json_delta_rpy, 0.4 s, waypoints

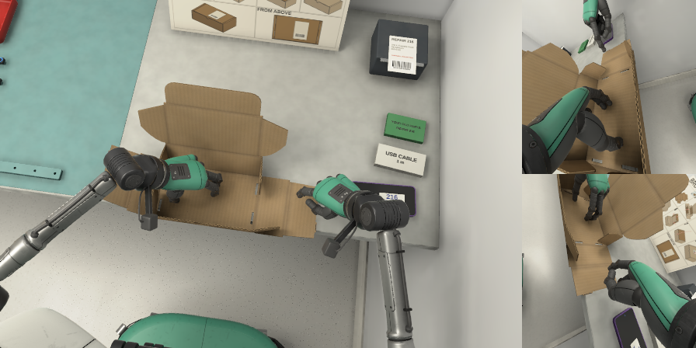R 445 -259 844, -4 -6 -100, 67 74 -7, 0, tips 32 78 94, 29 109 121, 5 40 64, -10 37 59, -22 38 54. L 451 22 817, 0 0 -100, -42 91 0, 66, tips 15 -6 125, 24 -87 126, 6 -86 125, -10 -40 66, -21 -39 59. Base. Camera 148 -140 1829, 34 2 -94, 14 -99 3

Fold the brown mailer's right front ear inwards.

{"right": {"position": {"x": -43.2, "y": 1.5, "z": 5.8}, "rotation": {"roll": 3.0, "pitch": -2.0, "yaw": 0.4}, "thumb": {"thumb_x": 0.0, "thumb_y": -0.3, "thumb_z": 0.8}, "index": {"index_x": 0.3, "index_y": 0.7, "index_z": 0.1}, "ring": {"ring_x": -0.1, "ring_y": 0.2, "ring_z": 0.3}, "little": {"little_x": 0.1, "little_y": 0.1, "little_z": 0.3}}, "left": {"position": {"x": -1.7, "y": 1.9, "z": -13.2}, "rotation": {"roll": 0.5, "pitch": 0.5, "yaw": -0.1}, "grip": 0.69, "thumb": {"thumb_x": 0.2, "thumb_y": -0.8, "thumb_z": 0.2}, "index": {"index_x": 0.0, "index_y": -1.3, "index_z": 0.3}, "middle": {"middle_x": -0.2, "middle_y": -2.9, "middle_z": 1.0}, "ring": {"ring_x": -0.1, "ring_y": 0.3, "ring_z": -0.2}, "little": {"little_x": 0.2, "little_y": 0.0, "little_z": 0.1}}, "base": {"forward": -0.1, "left": 0.0, "turn_left": 0.0}}
